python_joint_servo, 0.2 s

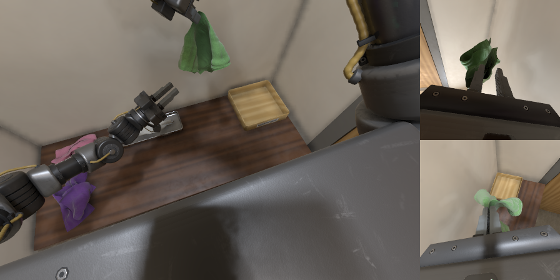R joints 134 -13 -135 88 -78 26 -129, 580 -149 552, 31 -57 -76, -88 -48 0, 2. L joints 47 24 -88 84 25 24 58, 560 -49 352, 33 -91 27, 94 33 -3, 24. Torso joints 944. Base. Camera 110 -21 820, 43 -16 -89, -34 -94 0
right.servo_j([2.341, -0.219, -2.362, 1.536, -1.360, 0.447, -2.256])
right.gripper.move(0.002)
left.servo_j([0.822, 0.418, -1.535, 1.468, 0.435, 0.415, 1.013])
left.gripper.move(0.024)
torso.move(0.944)
base.move(0.000, 0.000, 0.000)

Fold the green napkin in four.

right.servo_j([2.356, -0.216, -2.334, 1.582, -1.369, 0.449, -2.219])
right.gripper.move(0.003)
left.servo_j([0.766, 0.353, -1.497, 1.343, 0.489, 0.579, 1.036])
